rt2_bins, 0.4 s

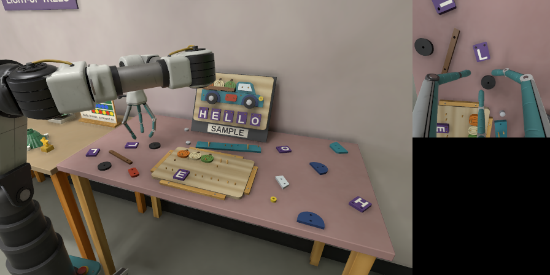R 452 -214 71, 1 -1 -100, 84 -55 1, 59, tips 0 -36 199, 31 18 200, -31 18 199. Base. Camera -399 -701 546, 86 20 -47, 22 -97 -1

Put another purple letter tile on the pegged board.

0 132 153 106 129 128 152 168 128 128 128 128 128 128 128 128 128 128 128 128
